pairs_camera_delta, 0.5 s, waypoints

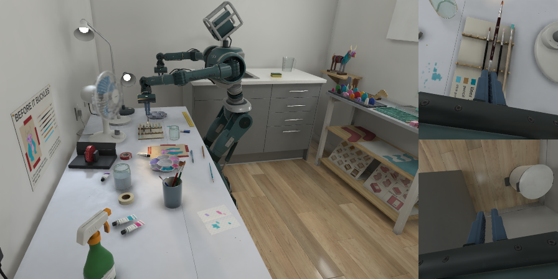R -427 -518 2387, -4 91 42, -97 6 -22, 12. L -394 -168 1728, 10 99 -11, -98 8 -19, 3. Base. Camera 685, 3 -91 -42

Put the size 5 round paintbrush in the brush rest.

R: position x=+0 y=+0 z=+0 rotation rx=-0.1 ry=+0.0 rz=+0.0 | L: position x=-6 y=+11 z=+6 rotation rx=-0.5 ry=-1.8 rz=+0.3 grip=-3 | base forward=+0 left=+0 turn_left=+0.0
